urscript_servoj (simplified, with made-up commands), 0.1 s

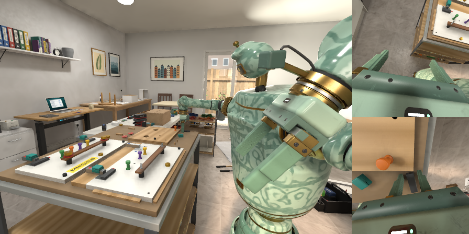R joints 120 112 -103 106 123 -116 43, 301 -599 33, 0 0 -100, -17 -98 0, 36. L joints 149 100 -89 134 146 -115 55, 369 372 254, 54 -22 -81, -38 -92 -1, 110. Torso joints 227. Base. Camera 520 610 376, -13 -97 -20, -99 13 2
right: servoj([2.1004, 1.9527, -1.8015, 1.8465, 2.1503, -2.0212, 0.7501])
right: rq_move(171)
left: servoj([2.5993, 1.7490, -1.5478, 2.3424, 2.5475, -2.0007, 0.9640])
left: rq_move(0)
set_torso([0.227])
set_base([0.000, 0.000, 0.0000])

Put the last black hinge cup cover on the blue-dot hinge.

right: servoj([2.1005, 1.9515, -1.8031, 1.8453, 2.1492, -2.0195, 0.7493])
right: rq_move(255)
set_base([0.000, 0.000, -0.0004])
